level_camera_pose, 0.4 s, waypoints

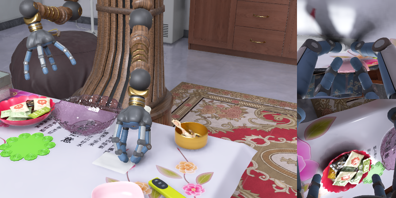R -440 629 1725, 31 91 -25, 5 -28 -96, 195, tips 0 -110 179, 109 0 179, 0 109 179, -109 0 179. L -57 751 1181, -11 77 -63, 84 41 36, 31, tips 0 25 179, 25 -1 178, 0 -26 179, -26 0 179. Camera 778, 0 41 91, 100 -1 0
R390657681531591475505472404195t500500500i500500500m500500500r500500500 L486688545489577437584541536031t500500500i500500500m500500500r500500500

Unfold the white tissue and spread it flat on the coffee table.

R390657681531592475505472404195 L486688545485577437586541531032i506503502r501500500
